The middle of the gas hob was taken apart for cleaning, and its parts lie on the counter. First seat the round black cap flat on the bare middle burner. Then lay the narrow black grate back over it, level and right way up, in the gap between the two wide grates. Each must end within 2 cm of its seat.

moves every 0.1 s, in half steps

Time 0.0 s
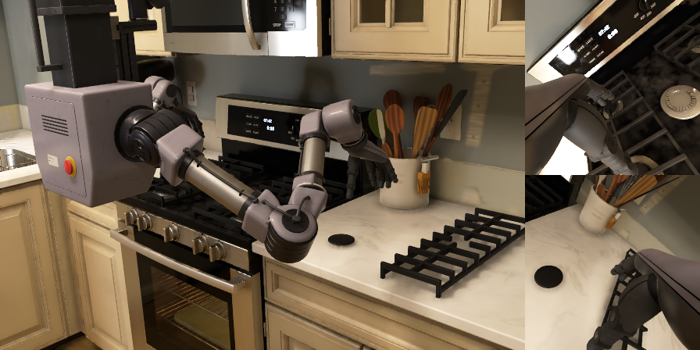C516 R561612593500600500571500570096t515488623i526605624m505606625r484606622l460602603e511609515 L430613763500600500429500430096t515512623i526395624m505394625r484394622l460398603e378618697

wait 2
Rr501490501l500498501
Rr504458494l505476507
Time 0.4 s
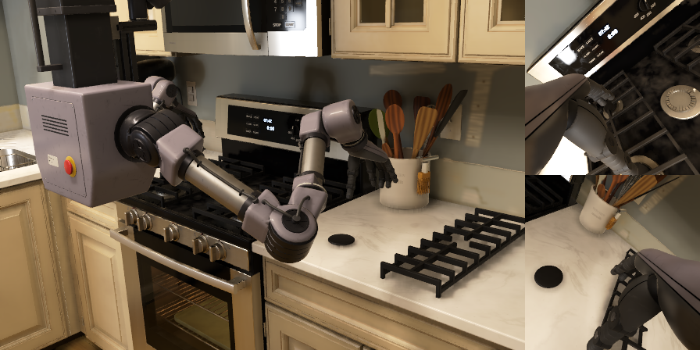C516 R561612593500600500571500570096t515488623i526605624m505606625r484606622l460602603e511609515 L430613763500600500429500430096t515512623i526395624m505394625r484394622l460398603e378618697

Rr505436467l511447495
Rr504447447l512439468
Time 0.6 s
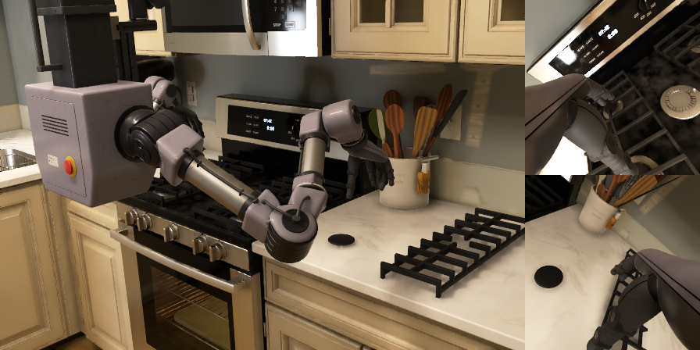C516 R561612593500600500571500570096t515488623i526605624m505606625r488565615l466577610e511609515 L430613763500600500429500430096t515512623i526395624m505394625r484394622l460398603e378618697

Rr501476456l508460453
Rr500496477l502488464
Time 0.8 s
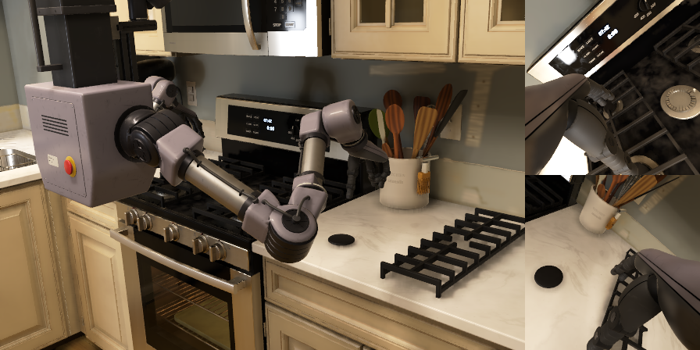C516 R561612593500600500571500570096t515488623i526605624m505606625r489540582l473541588e511609515 L430613763500600500429500430096t515512623i526395624m505394625r484394622l460398603e378618697

Rr500499493l499501484
Rr500500495l500501494
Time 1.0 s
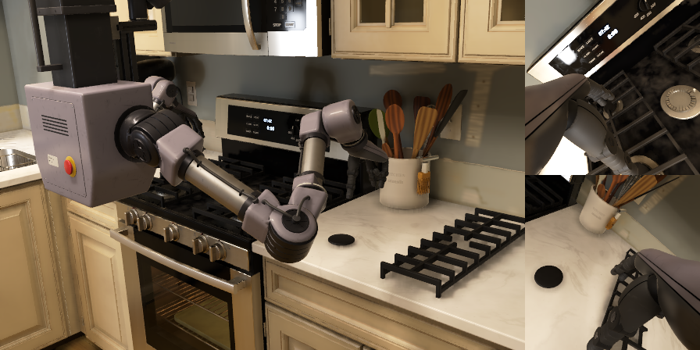C516 R561612593500600500571500570096t515488623i526605624m505606625r489540570l473538563e511609515 L430613763500600500429500430096t515512623i526395624m505394625r484394622l460398603e378618697

R499506506l500500496 L507502496t500499500r500503500l500502501
R495514515t500509502i500496501m500496500r500500497 L517506489499500498500t500491502i500504501m500503500
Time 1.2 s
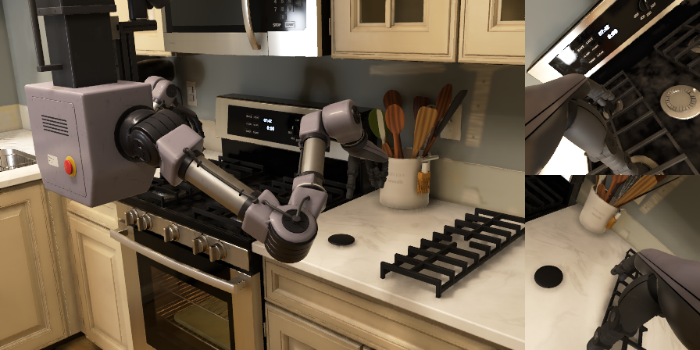C516 R561613593500600500571500570096t515488623i526605624m505606625r489540567l473538561e511610515 L430613762500600500429500430096t515512623i526395624m505394625r484394622l460398603e378618697

R492526529t500502501i500499501m500498500r500500499 L532510480495500496500t500499500i500501500m500502500r500501500l500501500
R489538542t500507502i500496501m500495500 L547514473493500493500t500500501i500502500m500502500r500501500l500501500
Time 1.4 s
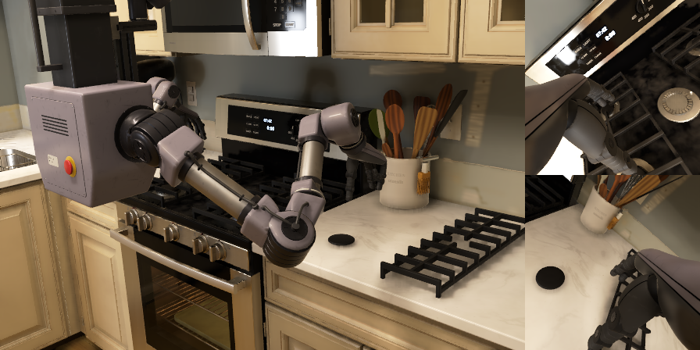C516 R560615596500600500571500570095t515493624i526603625m505604625r489540566l473538560e510616521 L433614760501600499429500430095t515507624i526397625m505396625r484396622l461400604e381620696

R487550555t500497499i500501500m500499500 L562518464492500491500m500501500
R483562567i500499500 L576524455489500490500l500502501
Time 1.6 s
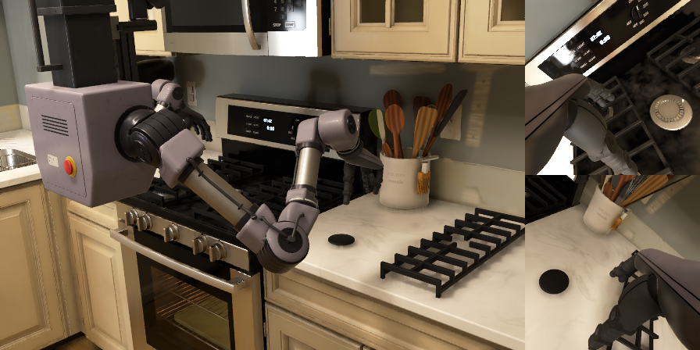C516 R559620601500600500571500570093t515493625i525600626m505602625r489540566l473538560e506625533 L439615757504600496429500429096t515510624i526397625m505396625r484397622l461400604e385621693

R478568575t500497499i500503499m500501500 L584526450489500490500
R478570578 L586526449489500490500
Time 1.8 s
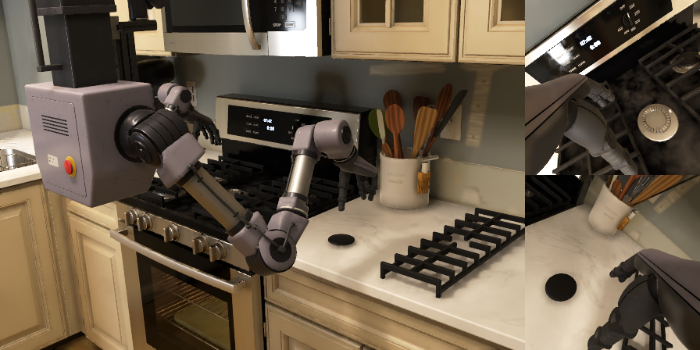C516 R556627609500600501571500570095t515491624i525599626m505603625r489540566l473538560e499634548 L448618751508599492429500429096t515510624i526397625m505396625r484397622l461401605e393623689

R481570575 L585526447488500489500
R482572573 L585528447488500489500
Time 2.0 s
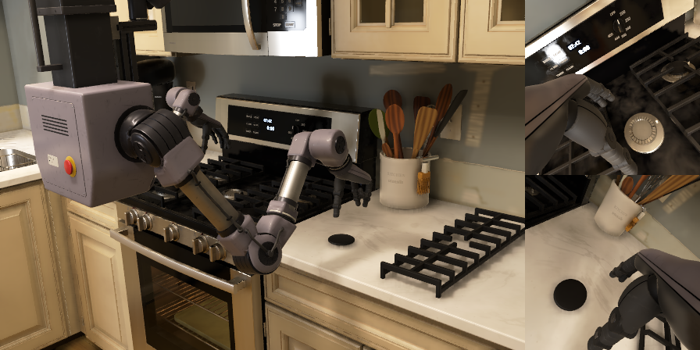C516 R554634617500600500571500570096t515490624i525600626m505603625r489540566l473538560e491639560 L457621746512599488429500429096t515510624i526397625m505396625r484397622l461402605e399625684

R483572563 L588528448488500489500
R486568546 L588528448488500489500
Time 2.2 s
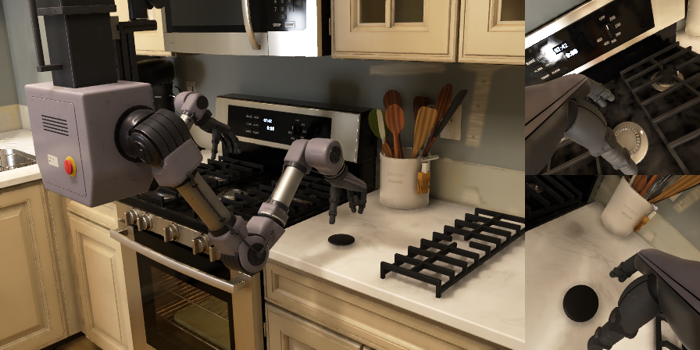C516 R553640623499600500571500570096t515490624i525600626m505603625r489540566l473538560e484641568 L464623742515598485429499429096t515510624i526397625m505397625r484397622l461402605e405626679

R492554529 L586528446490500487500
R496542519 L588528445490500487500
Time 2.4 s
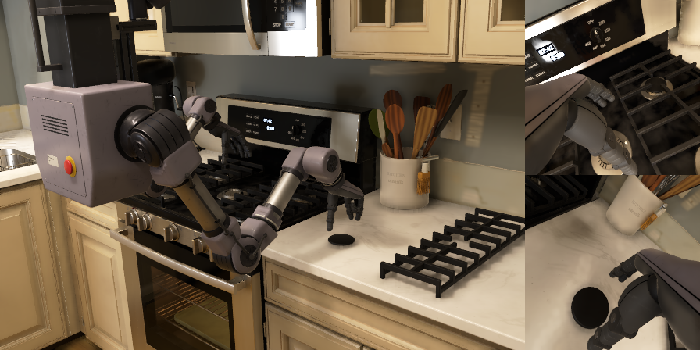C516 R551648627500600500571500570096t515490624i525600626m505603625r489540566l473538560e480643570 L476627735520596480429500429096t515510624i526397625m505397625r484397622l461402605e411626673

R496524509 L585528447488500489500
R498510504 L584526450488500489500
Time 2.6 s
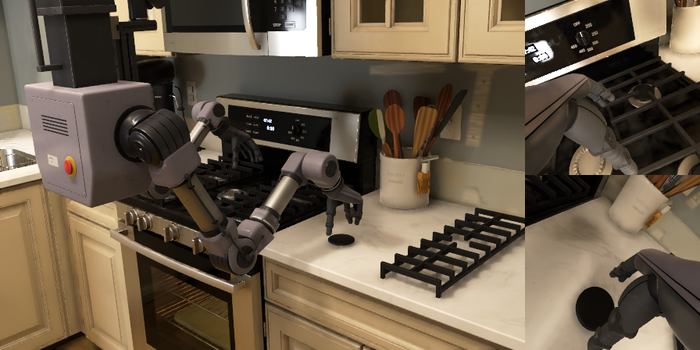C516 R551651628500600500571500570096t515490624i525600626m505603625r489540566l473538560e478643571 L485629729524594476429500429096t515510624i526397625m505397625r484397622l461402605e416626668

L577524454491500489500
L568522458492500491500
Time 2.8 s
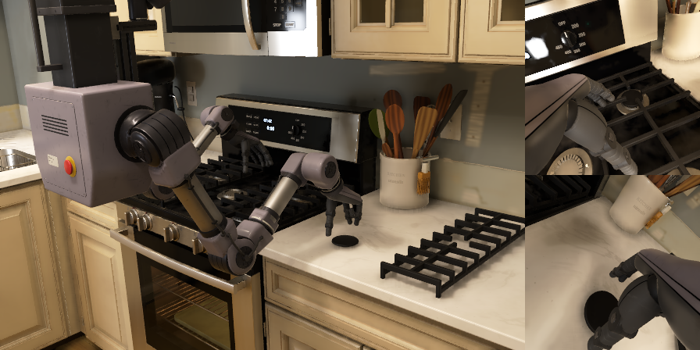C516 R551651629500600500571500570096t515490624i525600626m505603625r489540566l473538560e478643571 L494632724527592472429500430096t515510624i526397625m505397625r484397622l461402605e419625664

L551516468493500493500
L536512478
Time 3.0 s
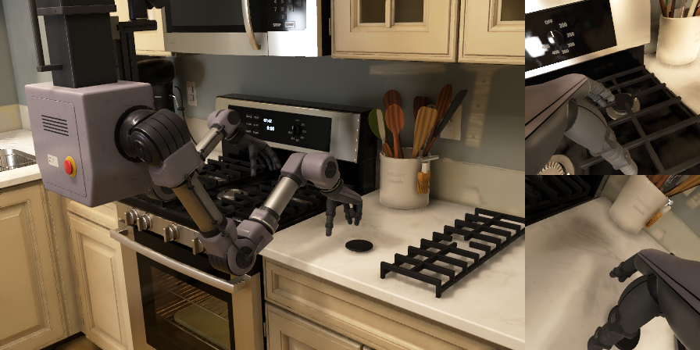C516 R551651628500600500571500570096t515490624i525600626m505603625r489540566l473538560e478643571 L499634720529591470429499430096t515510624i526397625m505397625r484397622l461402605e422625661

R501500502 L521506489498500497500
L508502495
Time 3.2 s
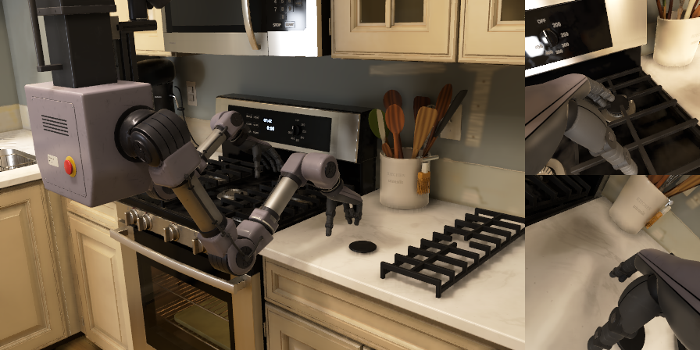C516 R551651629500600500571500570096t515490624i525600626m505603625r489540566l473538560e478643571 L502635719530590469429500430096t515510624i526397625m505397625r484397622l461402605e423624660

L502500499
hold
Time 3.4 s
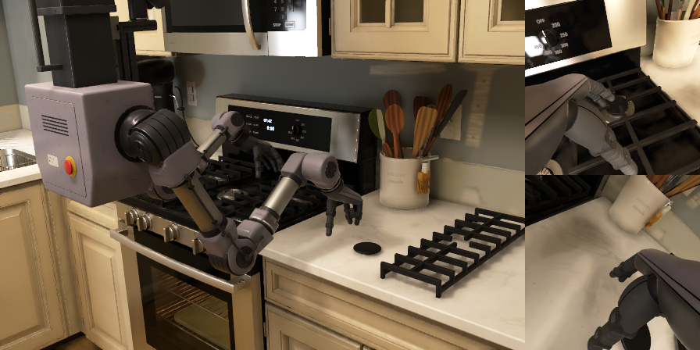C516 R551651629500600500571500570096t515490624i525600626m505603625r489540566l473538560e478643571 L502635719531590469429500430096t515510624i526397625m505397625r484397622l461402605e423624660

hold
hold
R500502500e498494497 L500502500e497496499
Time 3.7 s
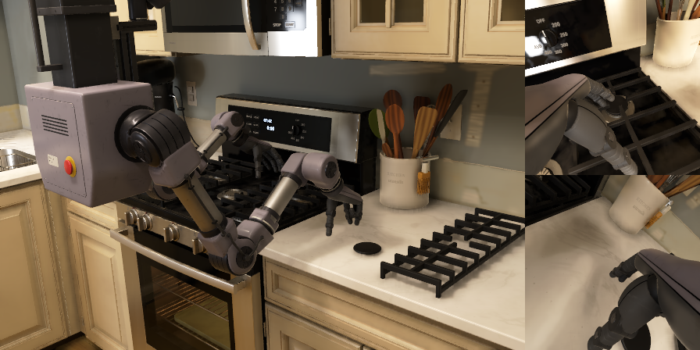C516 R551651629500600500571500570096t515490624i525600626m505603625r489540566l473538560e478643571 L502635719531590469429500430096t515510624i526397625m505397625r484397622l461402605e423624660

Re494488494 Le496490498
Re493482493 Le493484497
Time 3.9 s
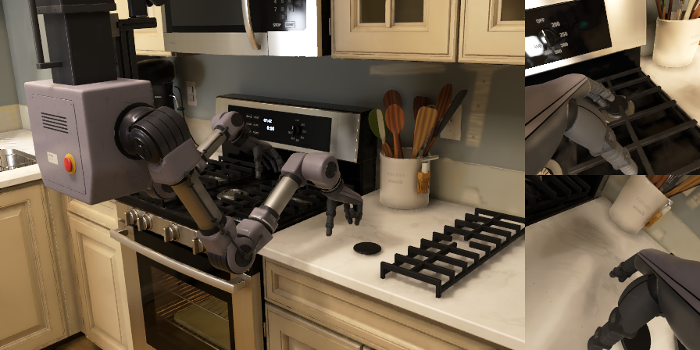C516 R551651629500600500571500570096t515490624i525600626m505603625r489540566l473538560e477642571 L502635719531590469429500430096t515510624i526397625m505397625r484397622l461402605e423623659

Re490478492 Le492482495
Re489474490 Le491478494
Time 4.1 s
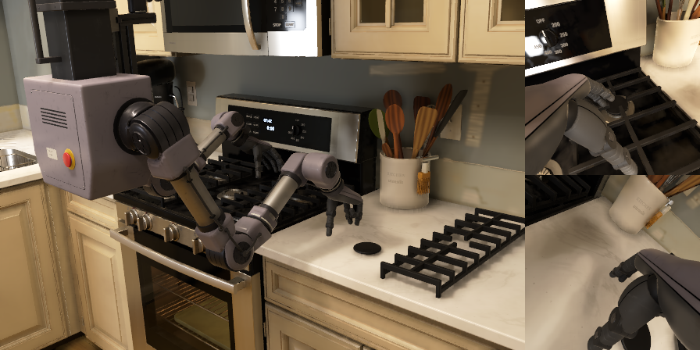C516 R551651629500600500571500570096t515490624i525600626m505603625r489540566l473538560e476640570 L502635719531590469429500430096t515510624i526397625m505397625r484397622l461402605e422621659

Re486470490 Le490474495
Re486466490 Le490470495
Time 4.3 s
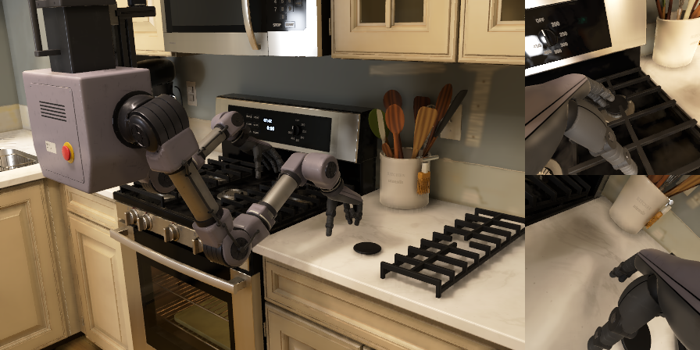C516 R551651629500600500571500570096t515490624i525600626m505603625r489540566l473538560e475637569 L502635719531590469429500430096t515510624i526397625m505397625r484397622l461402605e421619658

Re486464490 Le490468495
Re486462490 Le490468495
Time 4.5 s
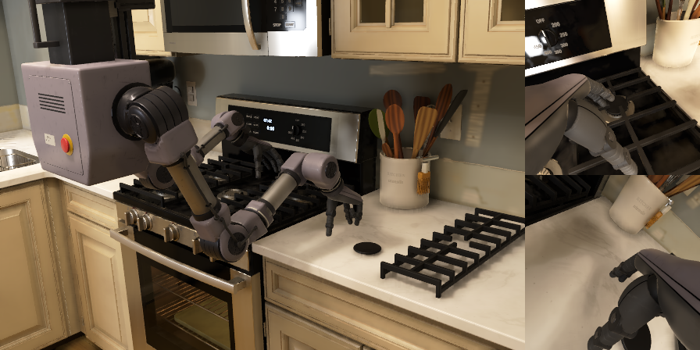C516 R551651629500600500571500570096t515490624i525600626m505603625r489540566l473538560e474633568 L502635719531590469429500430096t515510624i526397625m505397625r484397622l461402605e420615658

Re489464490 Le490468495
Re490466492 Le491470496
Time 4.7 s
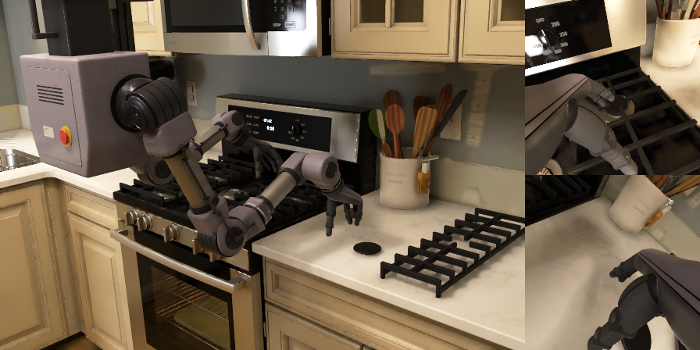C516 R551651629500600500571500570096t515490624i525600626m505603625r489540566l473538560e473629567 L502635719531590469429500430096t515510624i526397625m505397625r484397622l461402605e419612657

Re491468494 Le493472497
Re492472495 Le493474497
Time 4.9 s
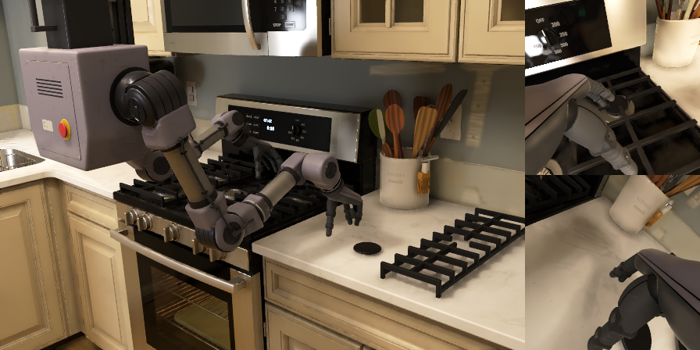C516 R551651629500600500571500570096t515490624i525600626m505603625r489540566l473538560e472626567 L502635719531590469429500430096t515510624i526397625m505397625r484397622l461402605e418609657

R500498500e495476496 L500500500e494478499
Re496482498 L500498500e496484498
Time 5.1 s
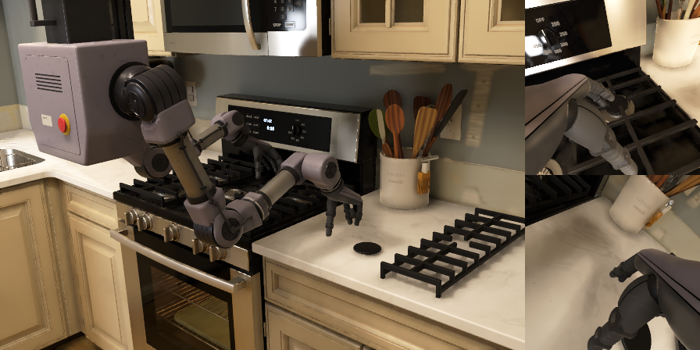C516 R551651629500600500571500570096t515490624i525600626m505603625r489540566l473538560e471623566 L502635719531590469429500430096t515510624i526397625m505397625r484397622l461402605e418606657

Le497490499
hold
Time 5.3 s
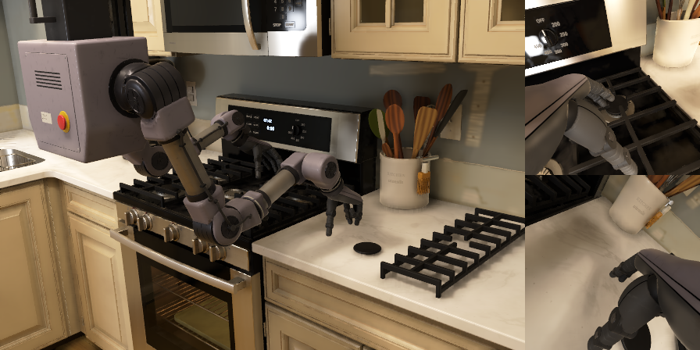C516 R551651629500600500571500570096t515490624i525600626m505603625r489540566l473538560e471622566 L502635719531590469429500430096t515510624i526397625m505397625r484397622l461402605e417605657

hold
hold
R501498497
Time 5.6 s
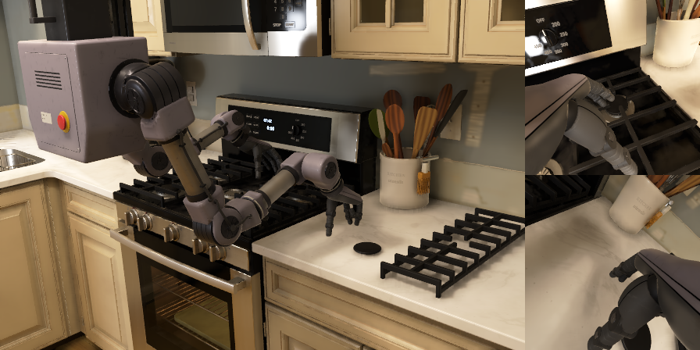C516 R551651629500600500571500570096t515490624i525600626m505603625r489540566l473538560e471622566 L502635719531590469429500430096t515510624i526397625m505397625r484397622l461402605e417605657

R510498489
R520500478
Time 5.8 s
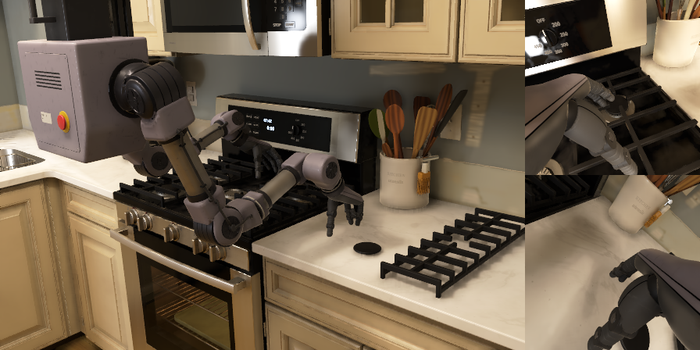C516 R552651627500600500571500570096t515490624i525600626m505603625r489540566l473538560e471622565 L502635719531590469429500430096t515510624i526397625m505397625r484397622l461402605e417605657

R533498463
R544498449
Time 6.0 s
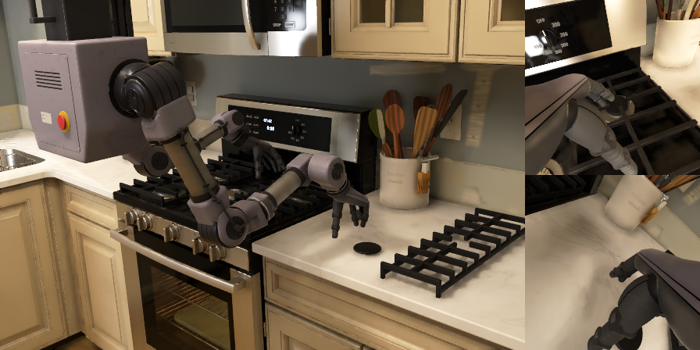C516 R556651623500600500571500570096t515490624i525600626m505603625r489540566l473538560e474621562 L502635719531590469429500430096t515510624i526397625m505397625r484397622l461402605e417605657

R551498442
R550500445500498500500
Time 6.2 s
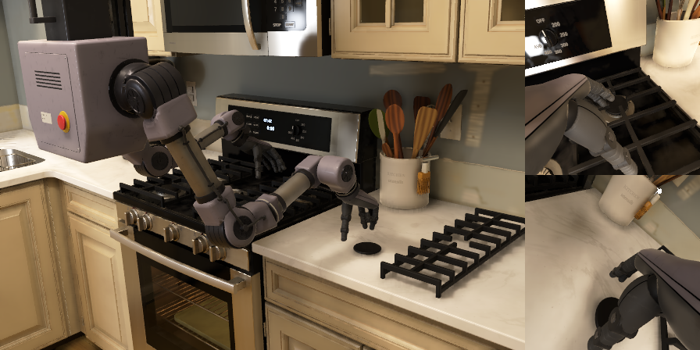C516 R561651617500600500571500570096t515490624i525600626m505603625r489540566l473538560e479620556 L502635719531590469429500430096t515510624i526397625m505397625r484397622l461402605e417605657

R539500457
R528498469
